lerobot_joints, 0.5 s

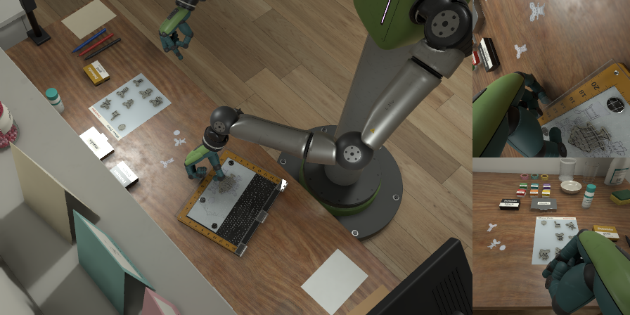R joints 94 48 -131 93 61 -4 80, 586 -185 120, -6 55 -84, 100 8 -1, 0, tips 21 44 80, 17 48 124, 6 44 74, -10 40 66, -22 38 59. L joints 46 20 -59 71 -157 73 172, 623 182 17, 1 61 -79, -72 55 42, 24, tips 16 -20 106, 16 -74 107, 6 -43 74, -10 -40 66, -21 -39 60. Camera 821 882 1479, -18 -45 -88, -94 33 2
{"right_j1.pos": 93.7, "right_j2.pos": 48.3, "right_j3.pos": -131.4, "right_j4.pos": 93.4, "right_j5.pos": 60.8, "right_j6.pos": -4.4, "right_j7.pos": 79.6, "right_grip.pos": 0, "right_thumb_x.pos": 21.2, "right_thumb_y.pos": 44.0, "right_thumb_z.pos": 80.3, "right_index_x.pos": 17.2, "right_index_y.pos": 47.8, "right_index_z.pos": 124.5, "right_middle_x.pos": 6.2, "right_middle_y.pos": 43.9, "right_middle_z.pos": 74.1, "right_ring_x.pos": -10.0, "right_ring_y.pos": 40.0, "right_ring_z.pos": 66.2, "right_little_x.pos": -22.2, "right_little_y.pos": 38.5, "right_little_z.pos": 59.4, "left_j1.pos": 45.9, "left_j2.pos": 20.4, "left_j3.pos": -58.9, "left_j4.pos": 71.0, "left_j5.pos": -157.0, "left_j6.pos": 73.4, "left_j7.pos": 171.9, "left_grip.pos": 25, "left_thumb_x.pos": 16.4, "left_thumb_y.pos": -19.7, "left_thumb_z.pos": 106.4, "left_index_x.pos": 16.5, "left_index_y.pos": -73.6, "left_index_z.pos": 107.2, "left_middle_x.pos": 6.1, "left_middle_y.pos": -43.4, "left_middle_z.pos": 74.2, "left_ring_x.pos": -9.7, "left_ring_y.pos": -40.4, "left_ring_z.pos": 66.3, "left_little_x.pos": -21.5, "left_little_y.pos": -39.1, "left_little_z.pos": 60.0}

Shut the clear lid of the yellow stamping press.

{"right_j1.pos": 93.8, "right_j2.pos": 48.2, "right_j3.pos": -131.5, "right_j4.pos": 93.3, "right_j5.pos": 61.0, "right_j6.pos": -4.3, "right_j7.pos": 79.6, "right_grip.pos": 0, "right_thumb_x.pos": 21.5, "right_thumb_y.pos": 44.7, "right_thumb_z.pos": 79.7, "right_index_x.pos": 17.1, "right_index_y.pos": 47.6, "right_index_z.pos": 124.8, "right_middle_x.pos": 6.2, "right_middle_y.pos": 43.9, "right_middle_z.pos": 74.0, "right_ring_x.pos": -9.5, "right_ring_y.pos": 39.8, "right_ring_z.pos": 66.7, "right_little_x.pos": -22.2, "right_little_y.pos": 38.5, "right_little_z.pos": 59.3, "left_j1.pos": 45.4, "left_j2.pos": 19.8, "left_j3.pos": -59.1, "left_j4.pos": 69.3, "left_j5.pos": -157.6, "left_j6.pos": 71.8, "left_j7.pos": 171.9, "left_grip.pos": 25, "left_thumb_x.pos": 17.1, "left_thumb_y.pos": -20.2, "left_thumb_z.pos": 106.5, "left_index_x.pos": 16.5, "left_index_y.pos": -74.6, "left_index_z.pos": 107.2, "left_middle_x.pos": 6.1, "left_middle_y.pos": -43.4, "left_middle_z.pos": 74.3, "left_ring_x.pos": -9.7, "left_ring_y.pos": -40.5, "left_ring_z.pos": 66.3, "left_little_x.pos": -21.3, "left_little_y.pos": -39.1, "left_little_z.pos": 60.1}
